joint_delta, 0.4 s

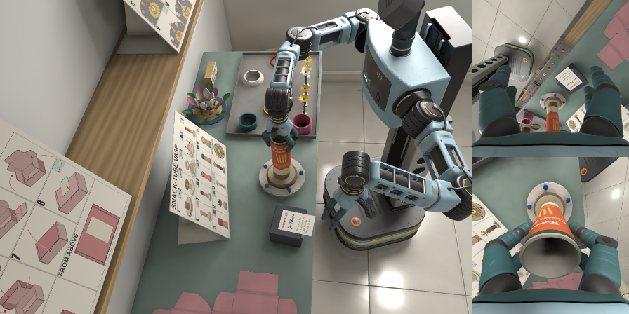R joints 99 -7 -86 60 -84 97 105, 479 95 232, 0 0 -100, -79 61 0, 52, tips 19 -34 131, 19 35 131, -19 35 131, -19 -35 131. L joints 115 88 -88 109 -80 115 39, 369 430 297, 0 0 -100, 96 28 0, 112, tips 19 66 131, 19 -66 131, -19 -66 131, -19 66 131. Torso joints 658. Base. Camera 643 913 1362, 0 -58 -81, -97 20 -14

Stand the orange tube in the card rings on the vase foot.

R484499492489496489499485t500505500i500491499m500490499r500511499 B500500500
